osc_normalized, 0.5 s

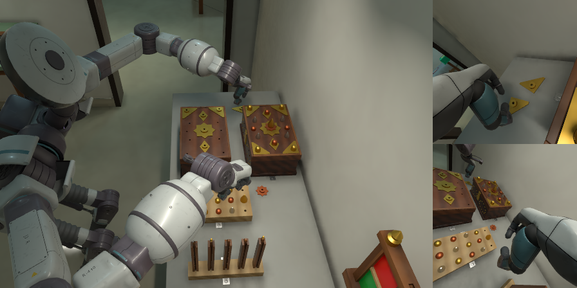R 699 -215 241, 0 0 -100, 78 63 0, 13, tips 24 34 133, 26 82 135, 9 54 93. L 811 428 67, -2 0 -100, -54 -84 1, 13, tips 24 -34 134, 26 -82 135, 9 -54 92. Base. Camera 587 -807 1130, 6 66 -74, 100 -6 2

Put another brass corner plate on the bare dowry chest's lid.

[0.000, 0.000, 0.000, 0.000, 0.000, 0.000, 0.78, 0.000, 0.000, 0.000, 0.000, 0.000, 0.000, 0.000, 0.000, 0.000, 0.025, 0.032, -0.164, 0.011, -0.001, 0.044, 0.78, 0.000, 0.000, 0.000, 0.000, 0.000, 0.000, 0.000, 0.000, 0.000, 0.000, 0.000, 0.000]
